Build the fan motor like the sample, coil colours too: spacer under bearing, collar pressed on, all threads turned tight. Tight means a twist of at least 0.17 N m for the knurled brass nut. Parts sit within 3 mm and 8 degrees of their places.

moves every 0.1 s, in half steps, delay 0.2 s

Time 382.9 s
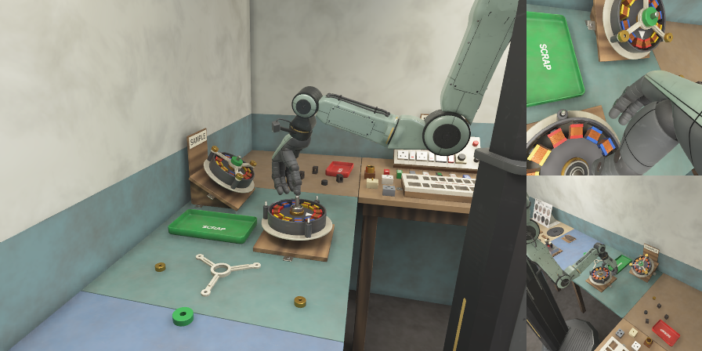C518 R521593507511595471458531585065t520510649i527593650m505594650r484594646e612544471

Rt500503500
Rt500503500
Rt500503500
R500488500t500503500
R500472500t500503500
R500466500t500503500
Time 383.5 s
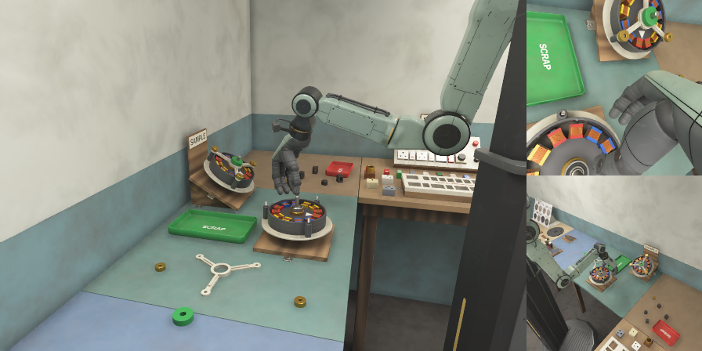C518 R521593507511595471458531585060t520514649i527593650m505594650r484594646e612544471

R500468500
R500478500t499502500
hold
hold
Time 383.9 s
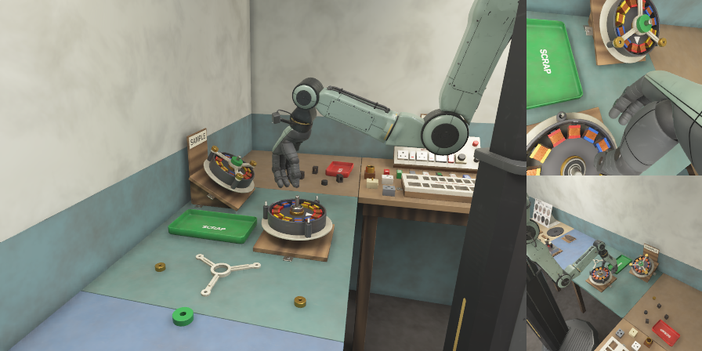C518 R521586507511595471458531585057t520517649i527593650m505594650r484594646e610544472

hold
Rt500499500i499502500m500498499
Rt500492501i498511501m500484492r500492497
Rt500481501i495522501m501466472r501468482
Rt500474499i494526498m502463452r502457459
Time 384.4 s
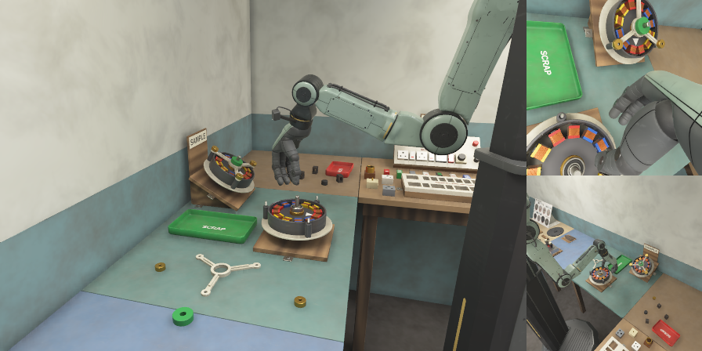C518 R521586507511595471458531585058t519516649i526597651m505588647r484592645e610544472

Rt501477497i495519496m502478457r502467444
Ri497509497m501493471r502487456
Rr501498481
Rm501500494r501500493
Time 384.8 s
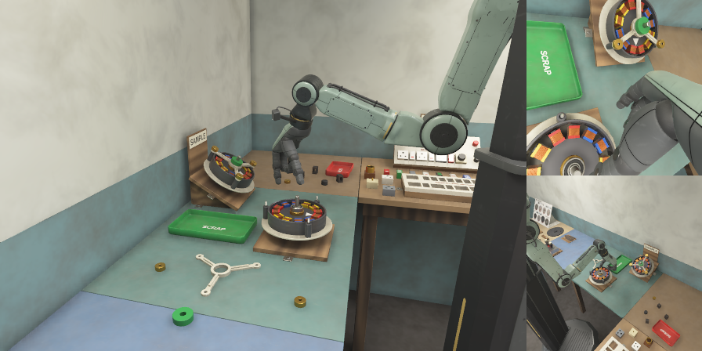C518 R521586507511595471458531585081t520488648i520624648m507552596r486548587e610544472

hold
Rm500500499
hold
hold
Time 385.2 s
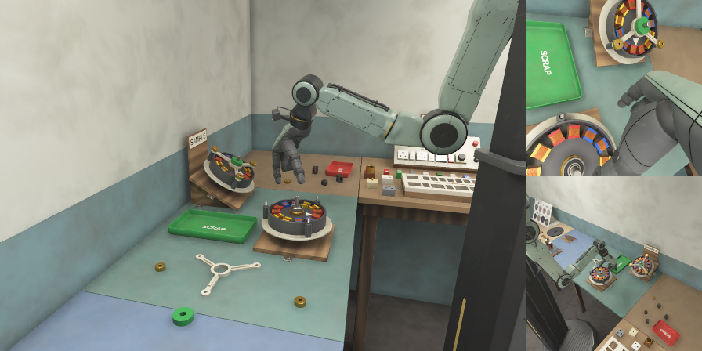C518 R521586507511595471458531585083t520487647i520625648m508552590r487548580e610544472

R479506484502492501500t500507502i500494502
R457514467504486505500t500510502i500489502
R438520453505480506500t500513501i500487501
R427524441507474508500t499512500i500488500
R424526434507472510500t499510500i500490500
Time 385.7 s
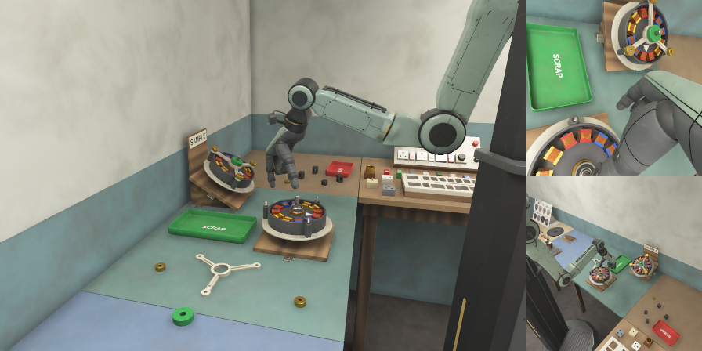C518 R513589501511596474449528581067t520497649i520613650m508552590r487548580e607543471

R428530432507472510500t500510500i500490497
R432530431506472512500t500509497i500490491
R436530426503470512500t501510491i500495494
R438530423503468512500t500507490i500496492
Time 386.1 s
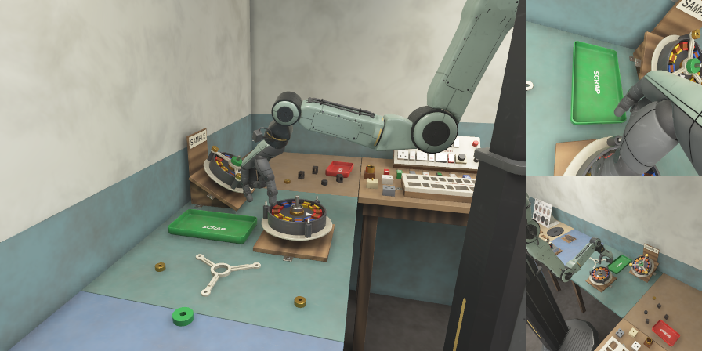C518 R497595487510598482431520569046t520510648i520599646m508552590r487548580e600541468

R444534422505468514500t500502495
R451534419503470515500t500501495
R458534417501468516500t500506497i500495500m500500499r500501498
R466534416501468516500t500501497i500500499m501500500r500501500
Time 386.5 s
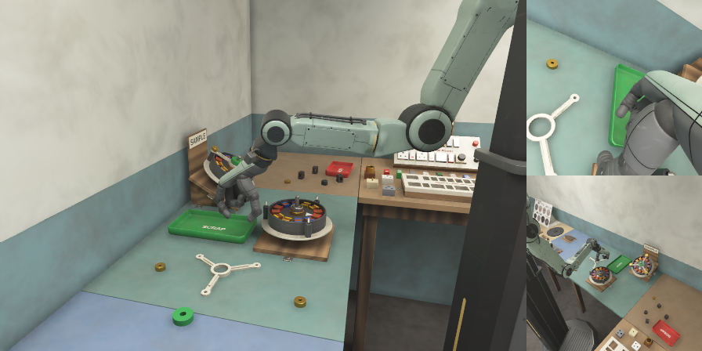C518 R484603470505599487415511551038t520517639i520594638m508552590r487548580e595540465

R472532421501470516500m501500500
R481526435500476513500m500500501
R491520453498484509500m499500500
R497510475498492506500
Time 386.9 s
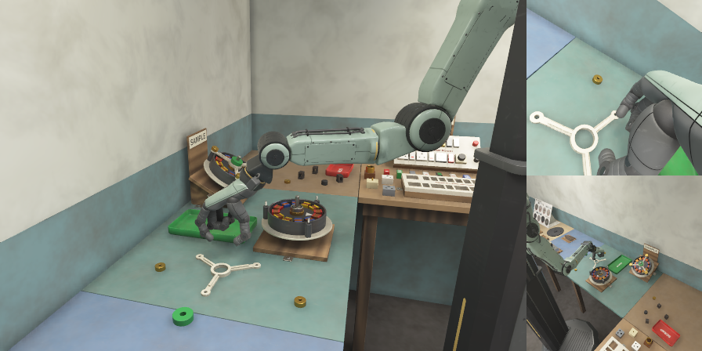C518 R477610453498599489405502531036t520518636i520594637m508552590r487549580e593539461

hold
hold
hold
R499526502
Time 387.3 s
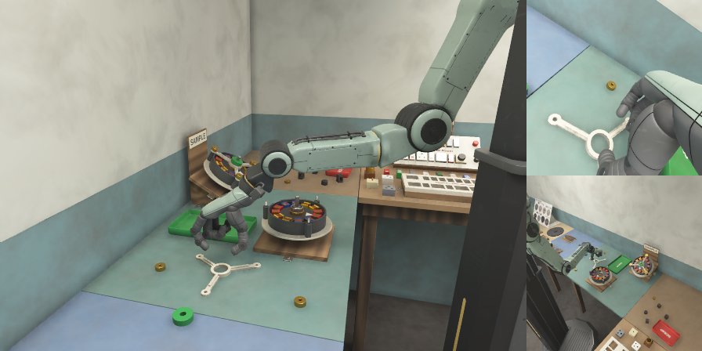C518 R477611450496599488404500527036t520518636i520594637m507552590r487549580e593539461

R499550502500498500500
R502550501
R500538500500500500500
R500530500
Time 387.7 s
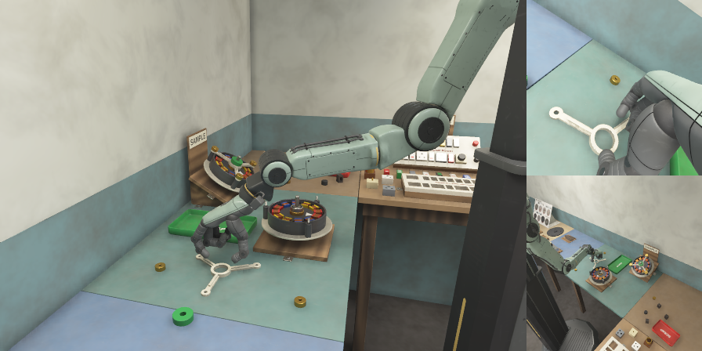C518 R477619450497599488404500527036t520518636i520594637m507552590r487549580e591538461

R501524498
R500522500
R500518500
R502518501
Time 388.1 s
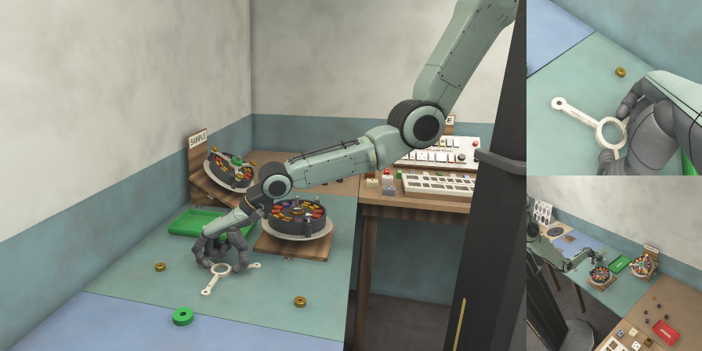C518 R476624450497599488404500527036t520518636i520594637m507552590r487549580e588536460

Rt500500501
R502516501
hold
Rt501502497i501498497
